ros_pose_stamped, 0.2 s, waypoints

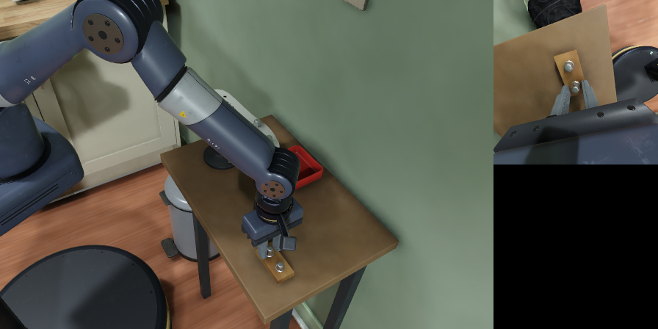R 277 -521 32, 0 -1 -100, -93 38 -1, 26. Camera -147 -753 752, 58 41 -71, 60 -80 3
pose: {position: {x: 0.2766, y: -0.5206, z: 0.0317}, orientation: {x: 0.557, y: -0.830, z: 0.005, w: 0.001}}
gripper: {position: 0.0257}

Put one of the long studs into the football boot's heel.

pose: {position: {x: 0.2765, y: -0.5210, z: 0.0314}, orientation: {x: 0.557, y: -0.830, z: 0.006, w: 0.002}}
